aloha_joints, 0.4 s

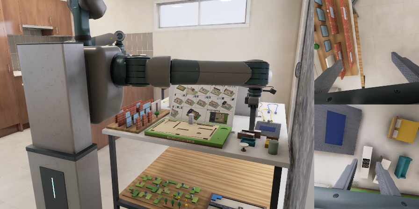R joints 84 73 -94 77 -90 80 -83, 562 -649 48, 0 0 -100, -100 5 0, 48. L joints 101 33 -84 78 -83 103 -134, 693 234 283, 0 0 -100, 0 100 0, 128. Torso joints 684. Base. Camera -719 -656 478, 89 39 -25, 39 -92 -2
[1.768, 0.582, -1.471, 1.363, -1.451, 1.806, -2.336, 1.00, 1.474, 1.277, -1.649, 1.352, -1.563, 1.393, -1.448, 0.37, 0.684, 0.000, 0.000, 0.000]

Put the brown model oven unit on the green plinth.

[1.768, 0.581, -1.471, 1.363, -1.451, 1.806, -2.336, 1.00, 1.467, 1.275, -1.650, 1.352, -1.564, 1.385, -1.445, 0.37, 0.684, 0.000, 0.000, 0.001]
